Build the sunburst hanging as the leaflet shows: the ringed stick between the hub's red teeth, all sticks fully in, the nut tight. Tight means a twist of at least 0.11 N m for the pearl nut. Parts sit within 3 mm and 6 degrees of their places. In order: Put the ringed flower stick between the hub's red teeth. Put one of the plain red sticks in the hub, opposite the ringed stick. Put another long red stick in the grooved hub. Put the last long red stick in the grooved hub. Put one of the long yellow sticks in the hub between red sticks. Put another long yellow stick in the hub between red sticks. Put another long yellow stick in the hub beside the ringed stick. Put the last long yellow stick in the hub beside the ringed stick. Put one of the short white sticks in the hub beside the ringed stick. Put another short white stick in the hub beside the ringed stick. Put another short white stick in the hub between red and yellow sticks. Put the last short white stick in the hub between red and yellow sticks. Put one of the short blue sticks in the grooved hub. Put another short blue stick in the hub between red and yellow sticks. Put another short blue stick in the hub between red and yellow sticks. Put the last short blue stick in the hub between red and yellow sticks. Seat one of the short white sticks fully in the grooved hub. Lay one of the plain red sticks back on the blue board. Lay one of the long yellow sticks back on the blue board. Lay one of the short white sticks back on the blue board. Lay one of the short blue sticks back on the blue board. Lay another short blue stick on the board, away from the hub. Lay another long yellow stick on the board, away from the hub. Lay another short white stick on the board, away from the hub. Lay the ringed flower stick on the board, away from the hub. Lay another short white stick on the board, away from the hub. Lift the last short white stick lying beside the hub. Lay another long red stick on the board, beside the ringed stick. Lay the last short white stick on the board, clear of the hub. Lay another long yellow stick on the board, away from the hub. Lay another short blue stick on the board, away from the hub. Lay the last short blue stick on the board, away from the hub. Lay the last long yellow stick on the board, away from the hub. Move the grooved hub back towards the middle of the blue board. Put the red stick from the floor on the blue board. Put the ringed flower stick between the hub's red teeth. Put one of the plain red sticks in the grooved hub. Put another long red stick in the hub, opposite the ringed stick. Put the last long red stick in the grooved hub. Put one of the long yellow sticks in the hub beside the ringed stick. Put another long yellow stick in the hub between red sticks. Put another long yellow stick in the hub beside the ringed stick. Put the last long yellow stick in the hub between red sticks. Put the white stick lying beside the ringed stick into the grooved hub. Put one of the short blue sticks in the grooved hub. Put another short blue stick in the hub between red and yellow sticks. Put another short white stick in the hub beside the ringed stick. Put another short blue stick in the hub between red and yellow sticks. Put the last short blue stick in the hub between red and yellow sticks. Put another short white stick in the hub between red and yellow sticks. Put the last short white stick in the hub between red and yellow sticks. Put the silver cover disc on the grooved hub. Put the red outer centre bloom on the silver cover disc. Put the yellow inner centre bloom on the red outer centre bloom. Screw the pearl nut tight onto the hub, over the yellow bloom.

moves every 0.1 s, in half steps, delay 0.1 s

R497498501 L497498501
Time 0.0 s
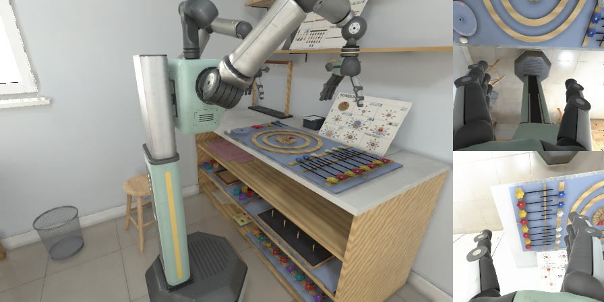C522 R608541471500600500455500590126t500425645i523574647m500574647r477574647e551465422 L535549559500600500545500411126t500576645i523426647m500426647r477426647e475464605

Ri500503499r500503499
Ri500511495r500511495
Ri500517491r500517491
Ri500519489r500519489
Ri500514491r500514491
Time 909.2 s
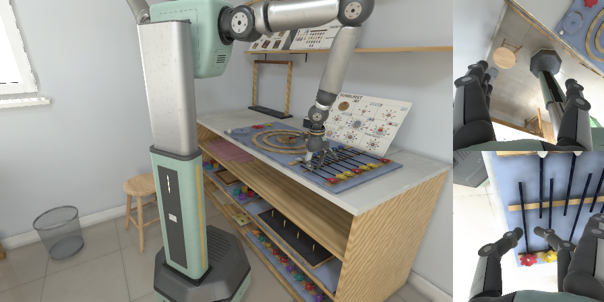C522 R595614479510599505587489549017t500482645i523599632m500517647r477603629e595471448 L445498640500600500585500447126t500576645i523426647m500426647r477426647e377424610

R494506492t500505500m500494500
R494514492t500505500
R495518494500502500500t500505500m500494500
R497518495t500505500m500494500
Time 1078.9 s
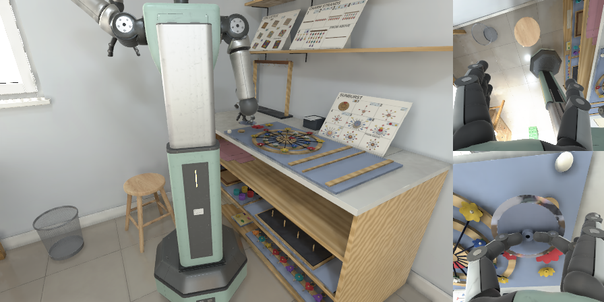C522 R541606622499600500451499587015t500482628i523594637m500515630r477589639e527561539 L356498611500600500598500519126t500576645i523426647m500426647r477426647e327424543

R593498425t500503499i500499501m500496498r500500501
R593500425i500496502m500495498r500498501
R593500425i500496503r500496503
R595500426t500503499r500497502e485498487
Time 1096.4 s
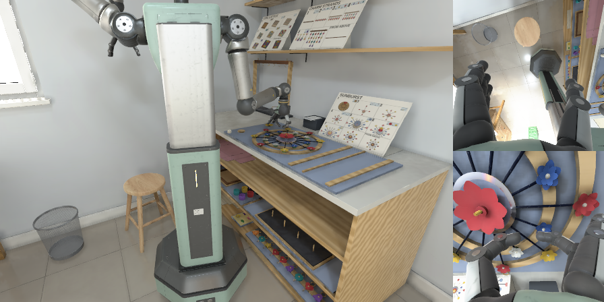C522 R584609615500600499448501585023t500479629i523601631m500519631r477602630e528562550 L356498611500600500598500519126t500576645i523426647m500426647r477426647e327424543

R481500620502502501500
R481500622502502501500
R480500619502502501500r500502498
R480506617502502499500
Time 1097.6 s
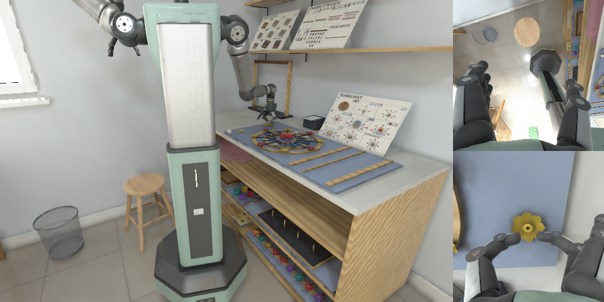C522 R576616666500600500451500587023t500479629i523602629m500520631r477601631e530553591 L356498611500600500598500519126t500576645i523426647m500426647r477426647e327424543

hold
R501510498
R503518497
R502522499
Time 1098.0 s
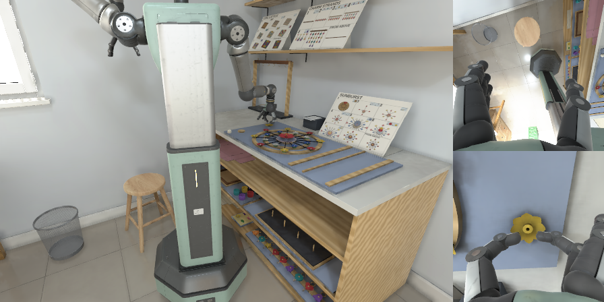C522 R577619666500600500451500587023t500479629i523602629m500520631r477601631e529553592 L356498611500600500598500519126t500576645i523426647m500426647r477426647e327424543

R501522498
R499516498
R501508496
R499508496
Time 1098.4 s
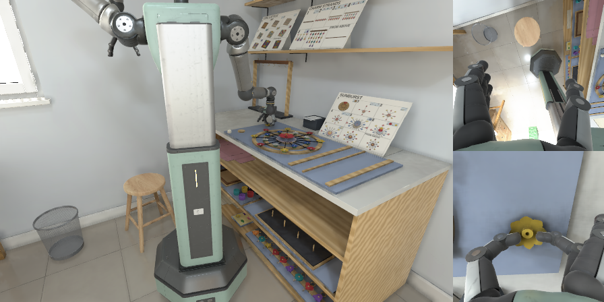C522 R577622666500600501451500587022t500479629i523602629m500519630r477601631e529552593 L356498611500600501598500519126t500576645i523426647m500426647r477426647e327424543

hold
Rt500499501
Rm500501501
hold
Rt500499501
R501506496t500498501m500502502
R501504496
hold
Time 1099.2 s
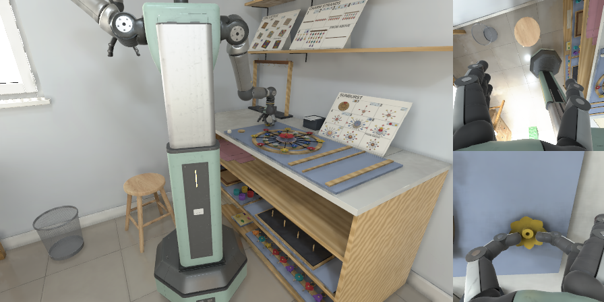C522 R577622666500600500451500587022t500479628i523602629m500519630r477601631e529552593 L356498611500600500598500519126t500576645i523426647m500426647r477426647e327424543

hold
Rt500503501m500497501r500502498
Rt500505500m500495500
hold
R499504498t500504500m500495500
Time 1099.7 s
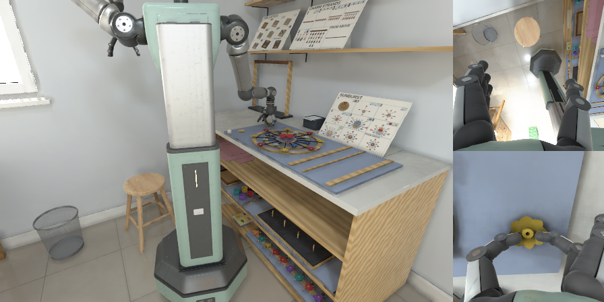C522 R577622666500600501451500587016t500482629i523602629m500516631r477601631e529552593 L356498611500600500598500519126t500576645i523426647m500426647r477426647e327424543

Rm500495500r500502498
Rt500499500m500499500
Rt500501499i500497502m500496498r500500499
Ri500494505m500496497r500497503
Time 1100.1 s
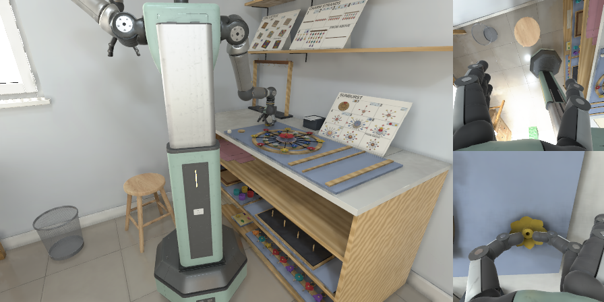C522 R577622666500600500451500587013t500483629i523602630m500513631r477600632e529552593 L356498611500600500598500519126t500576645i523426647m500426647r477426647e327424543

Rt500503498i500494505m500494497r500495504
Rt500503499i500494505r500495504
Ri500494505r500496503
Ri500493505r500496503
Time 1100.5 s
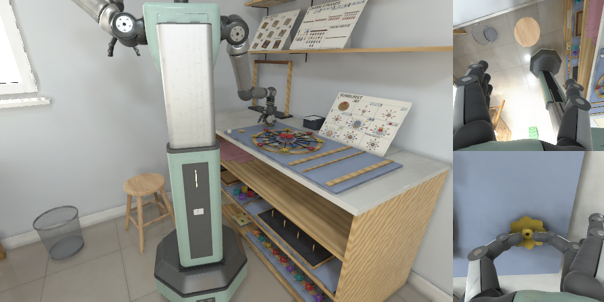C522 R577622666500600500451500587013t500483629i523595636m500513631r477594636e529552593 L356498611500600500598500519126t500576645i523426647m500426647r477426647e327424543

Ri500493504
R499494496i500494504
R499478498i500494504r500498501
R501456496i500494503
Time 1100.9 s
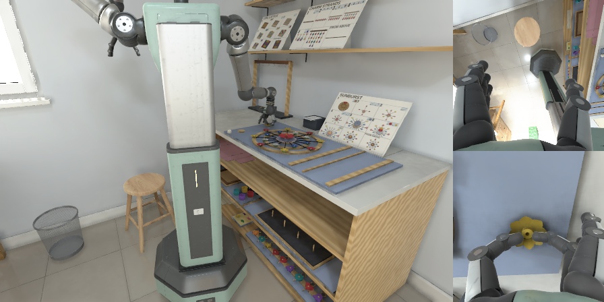C522 R576621666500600500451500587013t500483629i523588640m500513631r477592638e529553592 L356498611500600500598500519126t500576645i523426647m500426647r477426647e327424543

R503440490i500496502m500495497
R505438474r500497502
R507444454i500499500r500496502
R510458430e528516441
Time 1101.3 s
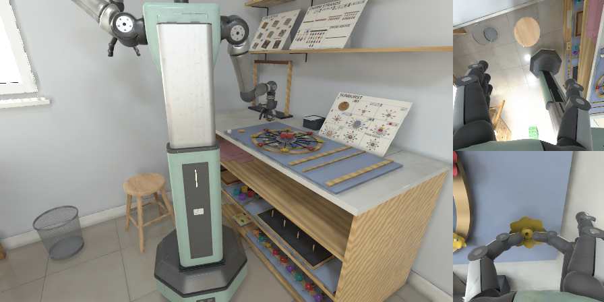C522 R577607661500600501451500587013t500483629i523583643m500513631r477588640e533555584 L356498611500600500598500519126t500576645i523426647m500426647r477426647e327424543

R514478408500498500500
R516492390498496499500r500496502
R517498384498496501500
R518498382
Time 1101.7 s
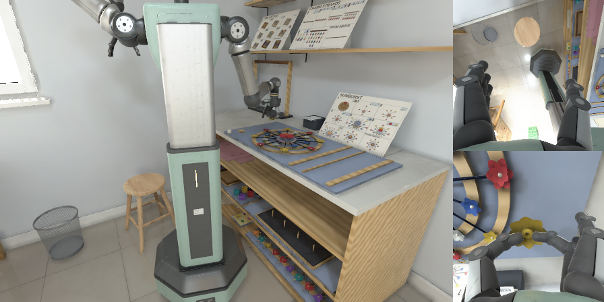C522 R580605642501600500449500586013t500483629i523582643m500513631r477585642e535560565 L357498611500600500598500519126t500576645i523426647m500426647r477426647e327424543

R517498380500498500500
R516500382500496500500e481506417
R518500382e478502425
R519498385498498499500
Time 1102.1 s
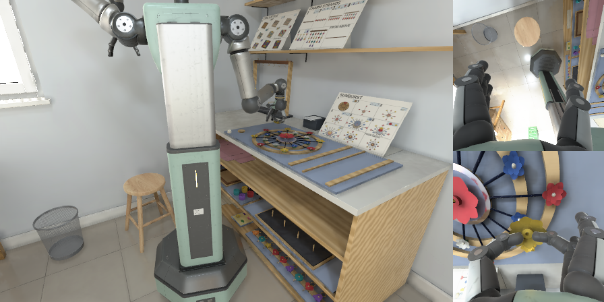C522 R584605616500600501447499585013t500483629i523582643m500513631r477583643e530562547 L356498611500600500598500519126t500576645i523426647m500426647r477426647e327424543

R517500384498498499500
R516500396498498499500
R512500416498498499500
R509500440498498499500
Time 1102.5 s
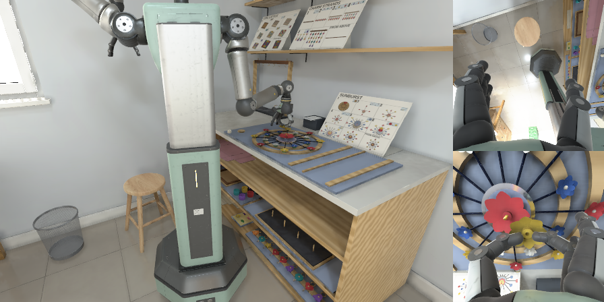C522 R587605591500600501445500584013t500483629i523582643m500513631r477583643e521562537 L356498611500600500598500519126t500576645i523426647m500426647r477426647e327424543

R506500466
R503508484
R502522492
R501524498
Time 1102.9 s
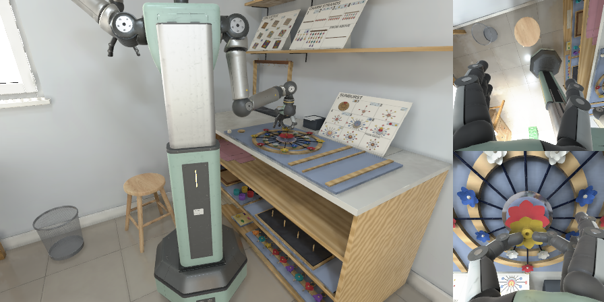C522 R588607586500600500445500583013t500483629i523582643m500513631r477583643e518562536 L356498611500600500598500519126t500576645i523426647m500426647r477426647e327424543

hold
R501502498
hold
hold
hold
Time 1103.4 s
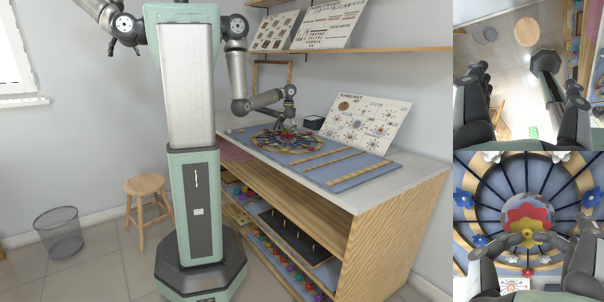C522 R588608586501600500445500584013t500483629i523582643m500513631r477583643e518562537 L356498611500600500598500519126t500576645i523426647m500426647r477426647e327424543

R504500499500504500500
R504504499500506500500
R502508499
R501510498
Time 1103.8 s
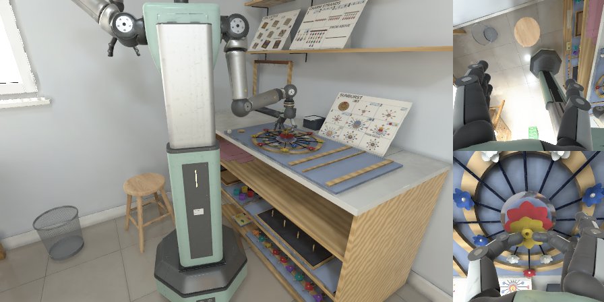C522 R589609586500600500447500585013t500483629i523582643m500513631r477583643e518562538 L356498611500600500598500519126t500576645i523426647m500426647r477426647e327424543

R501510498
R501510498
R501510498
R501512498
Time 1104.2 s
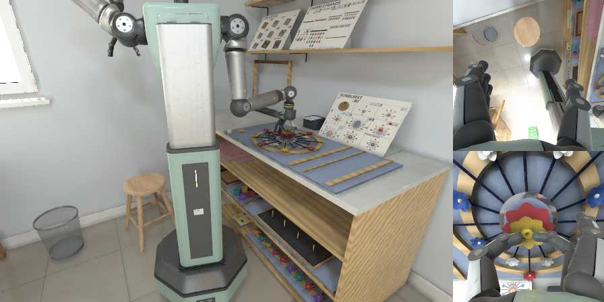C522 R589612586501600500447500585013t500483629i523582643m500513631r477583643e516562539 L356498611500600500598500519126t500576645i523426647m500426647r477426647e327424543

R501512498
R501510498
R501510498
R501510498
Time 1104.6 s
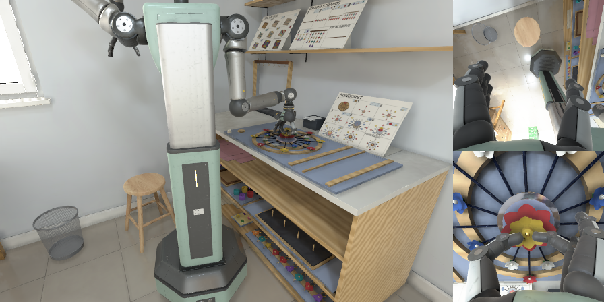C522 R589614586501600500447500585013t500483629i523582643m500513631r477583643e515563541 L356498611500600500598500519126t500576645i523426647m500426647r477426647e327424543

R501500498
hold
hold
hold
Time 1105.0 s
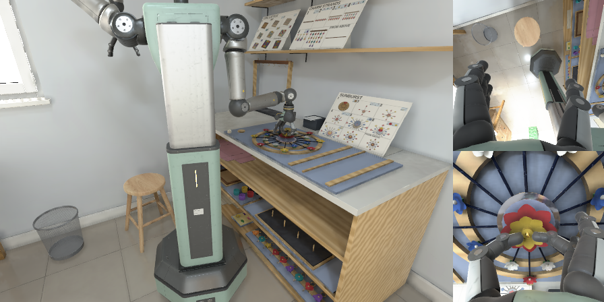C522 R589614586501600500447500585013t500483629i523582643m500513631r477583643e515563541 L356498611500600500598500519126t500576645i523426647m500426647r477426647e327424543

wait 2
Rm500495498
R501500498499500502500t500502499m500498499
Rt500499500m500501500
R501496498
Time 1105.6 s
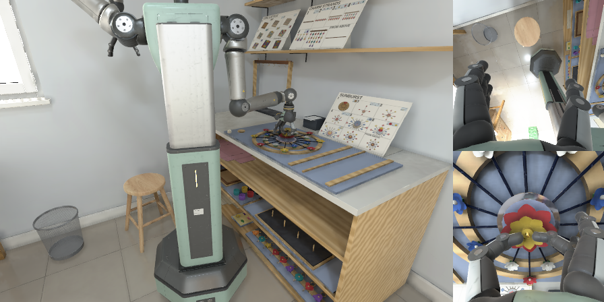C522 R589614586500600500447500585013t500483629i523582643m500513631r477583643e516563541 L356498611500600500598500519126t500576645i523426647m500426647r477426647e327424543

R501490498
R500478500t500497500i500506497m500504500r500506497
R495470503t500494500i500511494m500507500r500512492
R483478509500494500500t500492501i500513492m500509500r500513491
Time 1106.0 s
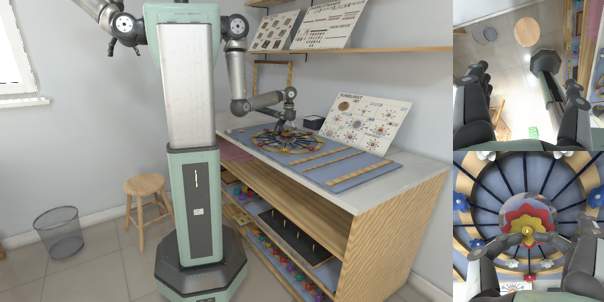C522 R588610586500600500447500585018t500480629i523587640m500517631r477587640e517562538 L356498611500600500598500519126t500576645i523426647m500426647r477426647e327424543

R465492519500490500500t500494500i500512492r500513491
R441498531499486502500i500510492
R419498541499480502500i500508494m500502500r500506495
R402500550502474501500r500503497
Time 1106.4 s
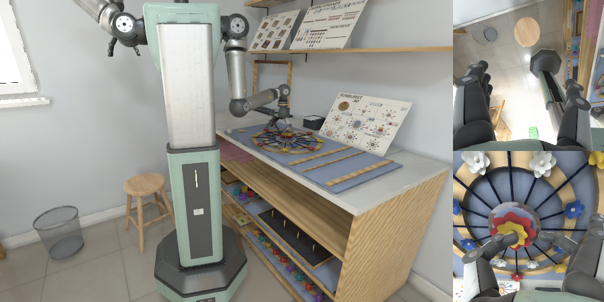C522 R576609593500600499438501579030t500475629i523600631m500523631r477601631e514561533 L356498611500600500598500519126t500576645i523426647m500426647r477426647e327424543

R391500558502472501500e489492467
R387498558502472501500r500504496e507492471
R387498558501470502500r500504496e518494480
R389500559501470502500e524496497
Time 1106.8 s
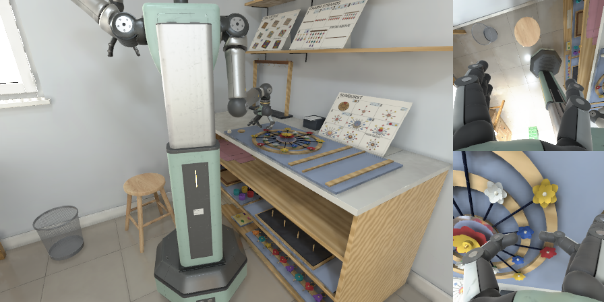C522 R548609607500600499421500561032t500474629i523602629m500524631r477599632e515559526 L356498611500600500598500519126t500576645i523426647m500426647r477426647e327424543

R386500562501472502500e528500510
R386500562501472502500
R388500561501472502500
R393506558501472502500
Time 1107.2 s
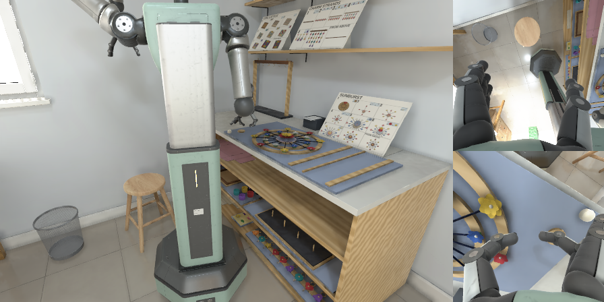C522 R523609620500600499410500543032t500474629i523602629m500524631r477599633e523560531 L356498611500600500598500519126t500576645i523426647m500426647r477426647e327424543

R398514555501474502500
R417520547501478502500
R435524535501482502500
R460520522502490501500
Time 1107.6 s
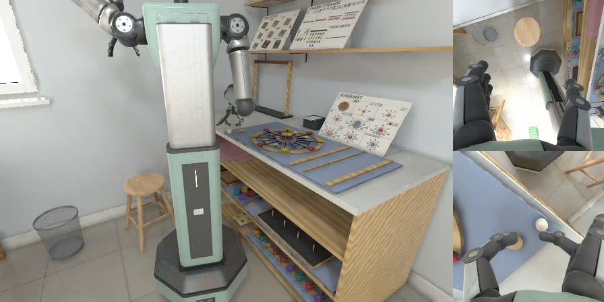C522 R507613629500600499404500529032t500474629i523602629m500524631r477599633e522562541 L356498611500600500598500519126t500576645i523426647m500426647r477426647e327424543

R480514511502494501500
R495506503
R500500500
hold
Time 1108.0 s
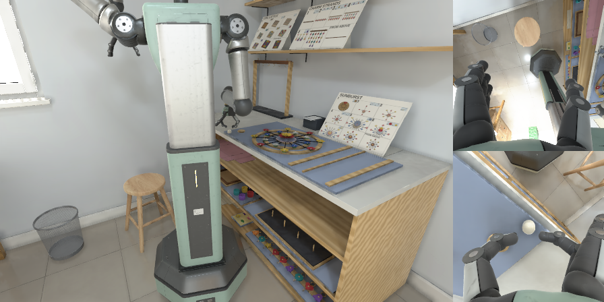C522 R504615631500600500404500527032t500474629i523602629m500524631r477599633e521562543 L356498611500600501598500519126t500576645i523426647m500426647r477426647e327424543

hold
R502512501
R503526503
R503532503
R502530501
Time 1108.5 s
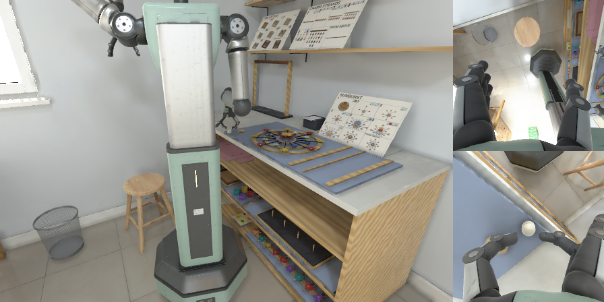C522 R504619631500600500404500527032t500474629i523602629m500524631r477599633e518563543 L356498611500600500598500519126t500576645i523426647m500426647r477426647e327424543

R501522498
R501514496
hold
hold
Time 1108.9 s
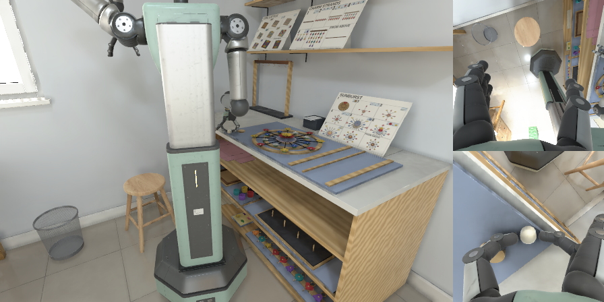C522 R504624631500600500404500527032t500474629i523602629m500524631r477599633e516563542 L356498611500600500598500519126t500576645i523426647m500426647r477426647e327424543

hold
R502500501t500504500m500496500
Rt500505500m500495500
Rm500495500
Rt500504500m500495500
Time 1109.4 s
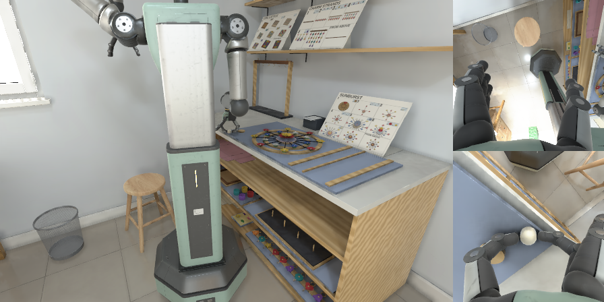C522 R504624631500600500404500527025t500477629i523602629m500520631r477599633e516563543 L356498611500600500598500519126t500576645i523426647m500426647r477426647e327424543

Rt500498500m500499500
Rt500500499m500497498r500503497
Rt500502498i500496503m500494496r500500499
Ri500493506m500493496r500496503
Rt500505498m500493497r500495504
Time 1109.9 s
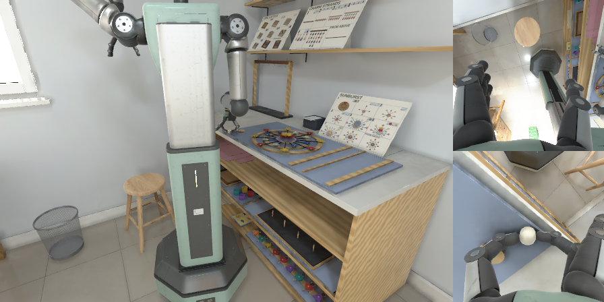C522 R504624631500600500404500527022t500478628i523600631m500518630r477597634e516563543 L356498611500600500598500519126t500576645i523426647m500426647r477426647e327424543

Ri500494505r500496503
Ri500494505m500494498r500497502
Ri500493505m500493498
hold
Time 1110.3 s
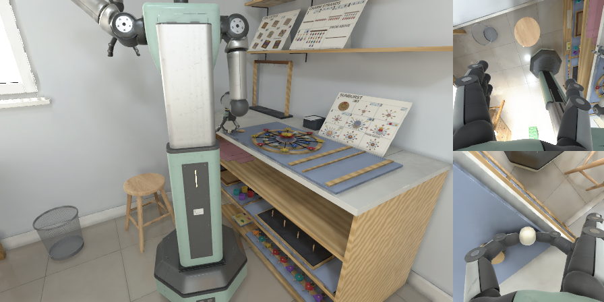C522 R504624631500600500404500527021t500479628i523593637m500517630r477589640e516563543 L356498611500600500598500519126t500576645i523426647m500426647r477426647e327424543

R502490499
R502472499t500505498i500497502r500502499
R505454497
R508442494
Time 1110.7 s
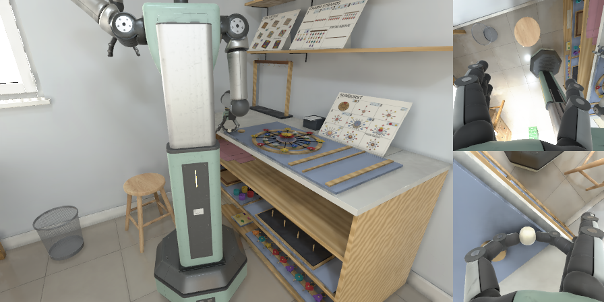C522 R504620631500600500404500527021t500479628i523589640m500517630r477587641e519563543 L356498611500600500598500519126t500576645i523426647m500426647r477426647e327424543

R520438489e532498503
R539442480m500492497e529496492
R562458468499498502500e517494472
R582478455e501492454
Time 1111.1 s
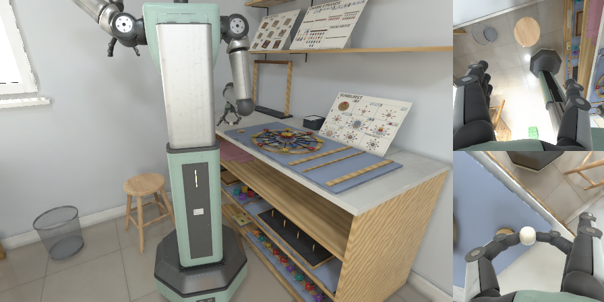C522 R510607628500600500404500527021t500479628i523587641m500517630r477589640e524562539 L356498611500600500598500519126t500576645i523426647m500426647r477426647e327424543

R596492445498498499500e487490446
R605498439499496498500e476490447
R610500439e469492457
R614500438501498498500e464494473
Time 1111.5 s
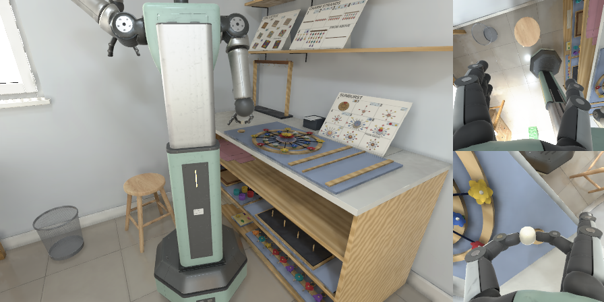C522 R531605616499600500403499524020t500479628i523587641m500517631r477589640e518560528 L356498611500600501598500519126t500576645i523426647m500426647r477426647e327424543

R614500440500496500500e464498489
R612500439
R612502439499498498500
R614502438499496498500
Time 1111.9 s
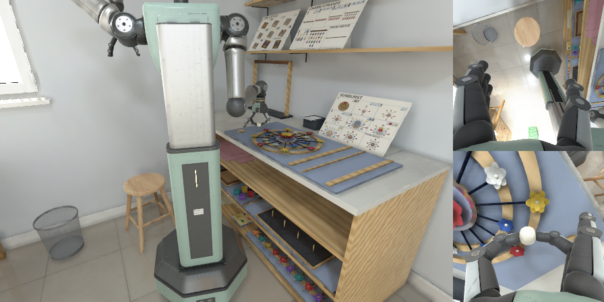C522 R555605603498600500403498522020t500479628i523587641m500517631r477589640e510560529 L356498611500600500598500519126t500576645i523426647m500426647r477426647e327424543

R609500440
R602500443499498498500
R591500452499496498500
R573500463e514508537
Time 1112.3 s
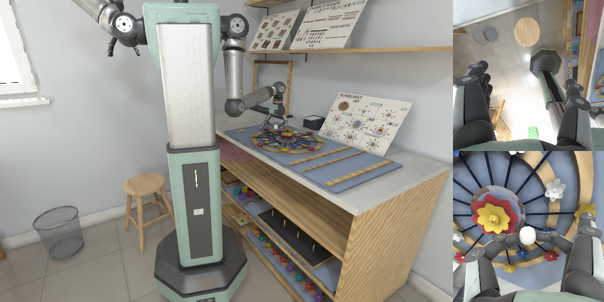C522 R579606590499600500402499520020t500479628i523587641m500517631r477589640e512562537 L356498611500600500598500519126t500576645i523426647m500426647r477426647e327424543

R552500473e504506535
R530500484
R515508492t500504499m500493497
R506520495t500502500m500495498e486502519
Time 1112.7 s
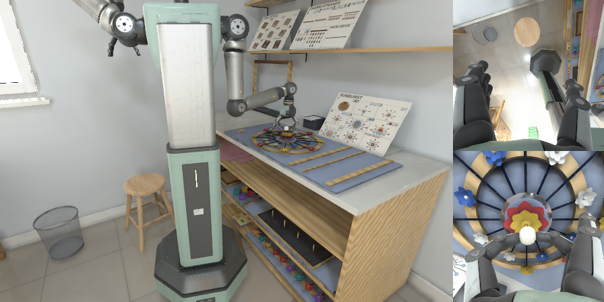C522 R588606585499600500402499519020t500479628i523587641m500517631r477589640e512563542 L356498611500600500598500519126t500576645i523426647m500426647r477426647e327424543

R501522498i500503498m500496498r500502498
R498512499i500504497r500504497
Ri500504497
R501500498r500500499
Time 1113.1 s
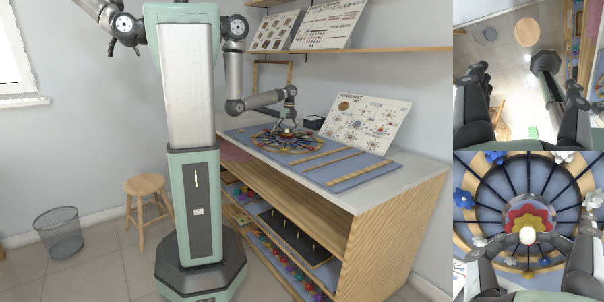C522 R588609585500600499402500519021t500478629i523590639m500518631r477592638e510563544 L356498611500600500598500519126t500576645i523426647m500426647r477426647e327424543

Ri500500499
R502502501
R501508504i500498501r500498501
R501508504
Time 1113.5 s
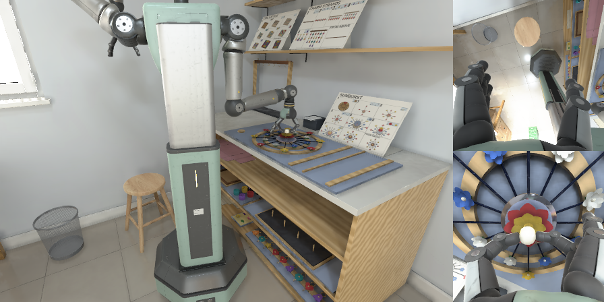C522 R589610586500600499402500519021t500478629i523590638m500518631r477589639e510563545 L356498611500600500598500519126t500576645i523426647m500426647r477426647e327424543

hold
hold
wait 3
R501502498
R501508498
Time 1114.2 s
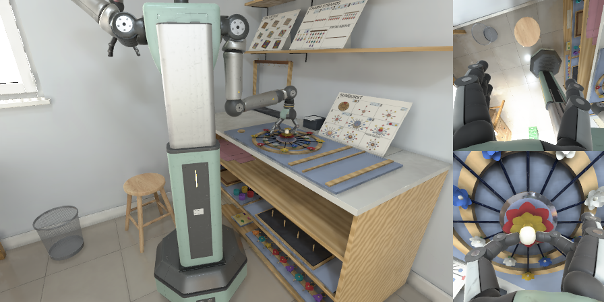C522 R589611586500600500402500519021t500478629i523589639m500518631r477588639e510563545 L356498611500600500598500519126t500576645i523426647m500426647r477426647e327424543

R501510498
R499510498
R499510498
hold
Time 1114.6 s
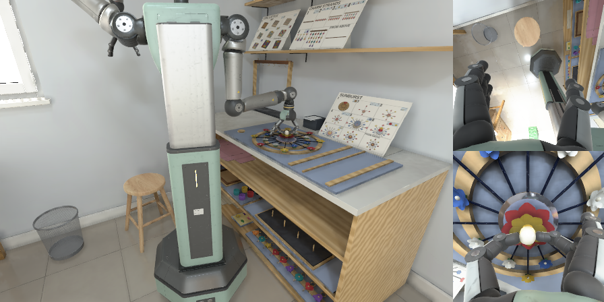C522 R588613586500600500402500519021t500478629i523589639m500517630r477588639e509563545 L356498611500600500598500519126t500576645i523426647m500426647r477426647e327424543

Ri500499501
Rt500504499i500497502m500495498r500498502
Ri500495503m500494498r500496503
R501502498500506500500t500505498i500495503m500492497r500494503
R501502498500524500500t500506498i500495503m500491497r500495503
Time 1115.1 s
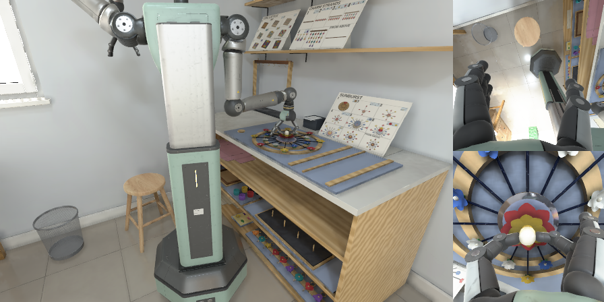C522 R588613586500600500403500523020t500479628i523584642m500517630r477584642e509563545 L356498611500600500598500519126t500576645i523426647m500426647r477426647e327424543

R501502498500546500500i500495502r500495502
R501502498500568500500r500495502
R501502498500584500500i500497501
R501502498500590500500i500497501
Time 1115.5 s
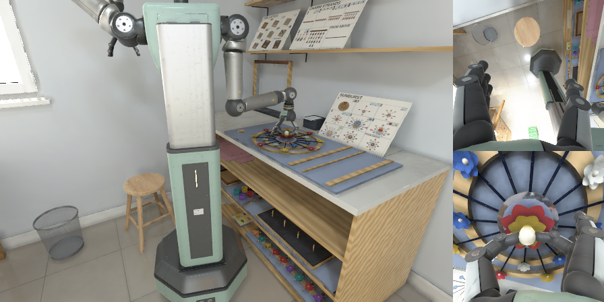C522 R589613586500600500422500563020t500479629i523580644m500516630r477579644e512563543 L356498611500600500598500519126t500576645i523426647m500426647r477426647e327424543

R501502498500590500500
R501502498500588500500
R501502498500590500500
R501502498500590500500
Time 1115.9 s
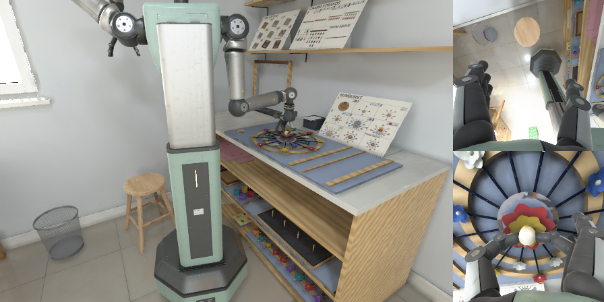C522 R589613586500600500479500598020t500479629i523578645m500516630r477578645e516563541 L356498611500600500598500519126t500576645i523426647m500426647r477426647e327424543

R501502498498590499500
R501502498498590499500
R501500498500588500500
R500500500500590500500
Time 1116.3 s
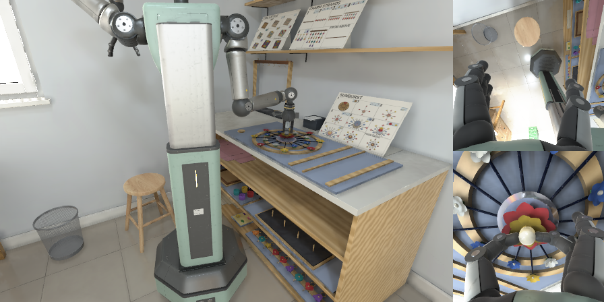C522 R589613586499600500552500586020t500479629i523578645m500516630r477578645e520562538 L356498611500600500598500519126t500576645i523426647m500426647r477426647e327424543

R500502500500590500500
R501502498499590498500
R501502498498588499500
R500502500500588500500
